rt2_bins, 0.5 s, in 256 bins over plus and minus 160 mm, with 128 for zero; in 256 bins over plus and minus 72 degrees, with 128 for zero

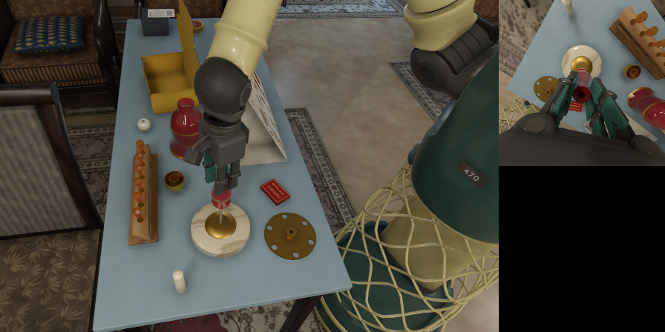R 642 -271 217, 0 -1 -100, 2 -100 1, 25. Base. Camera 850 91 747, -40 -52 -76, -84 53 7

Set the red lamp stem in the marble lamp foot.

0 128 128 72 128 128 128 255 128 128 128
